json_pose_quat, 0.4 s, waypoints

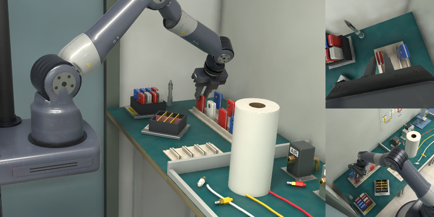R 618 205 76, 0 53 -85, 100 0 0, 24. Base. Camera -234 -1405 677, 38 86 -34, 92 -39 3
{"arm": {"position": [0.618, 0.205, 0.076], "rotation": [0.196, -0.681, -0.678, -0.195], "gripper": 0.024}, "base": [0.000, 0.000, 0.000]}

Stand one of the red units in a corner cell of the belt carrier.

{"arm": {"position": [0.618, 0.208, 0.071], "rotation": [0.195, -0.686, -0.673, -0.197]}, "base": [0.001, 0.000, 0.000]}
